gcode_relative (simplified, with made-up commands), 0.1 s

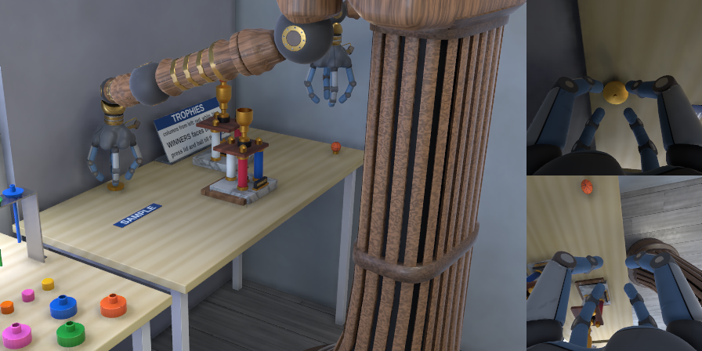R 443 -416 269, 0 0 -100, -69 72 0, 63, tips 0 -41 179, 41 0 179, 1 41 179, -41 0 179. L 877 144 46, 7 1 -100, -59 -81 -5, 62, tips 0 41 179, 41 0 179, 0 -41 179, -41 0 179. Base. Camera -778 1442 874, 58 -72 -37, -77 -63 2

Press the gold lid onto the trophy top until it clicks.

T1 G91 G1 X0.0 Y0.0 Z0.0 A0.0 B0.0 C0.0 S62.4
T2 G91 G1 X0.0 Y-0.1 Z-6.7 A0.0 B0.0 C0.0 S62.3
